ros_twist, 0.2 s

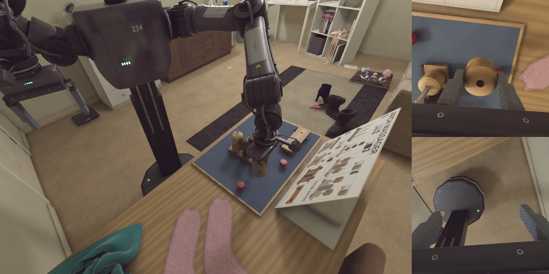R 368 -250 396, 0 0 -100, 0 -100 0, 110. L 599 242 138, 1 0 -100, 35 -94 0, 44. Base. Camera 901 -57 662, -68 26 -68, 43 90 -9

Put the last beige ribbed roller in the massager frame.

right_twist: {linear: {x: 0.000, y: 0.002, z: 0.000}, angular: {x: 0.00, y: 0.00, z: 0.00}}
right_gripper: {position: 0.110}
left_twist: {linear: {x: -0.139, y: 0.106, z: 0.107}, angular: {x: 0.00, y: 0.00, z: 0.00}}
left_gripper: {position: 0.034}
cmd_vel: {linear: {x: 0.000, y: 0.000}, angular: {z: 0.00}}
